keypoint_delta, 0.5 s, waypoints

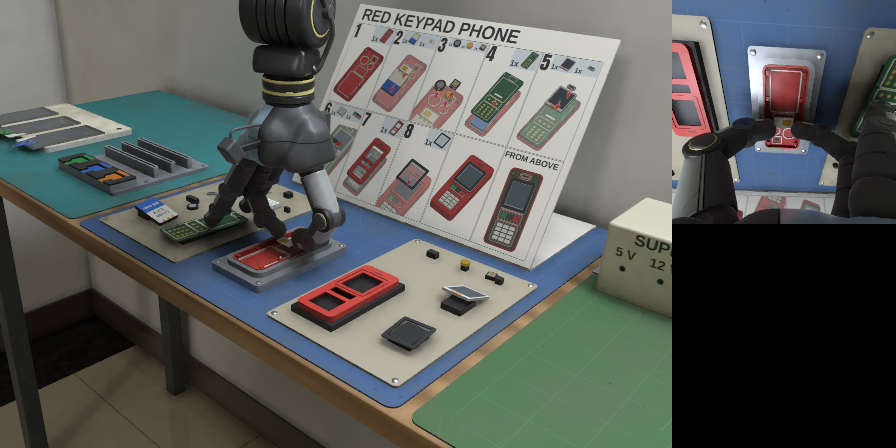R -49 374 778, 0 100 0, -73 0 68, 18, tips 0 -22 158, 30 114 166, 0 19 160, -30 115 165. Camera 398, 1 41 91, 100 -3 0

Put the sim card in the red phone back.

R500502501496500503502500497t500500499i500505495m500499500r500505495
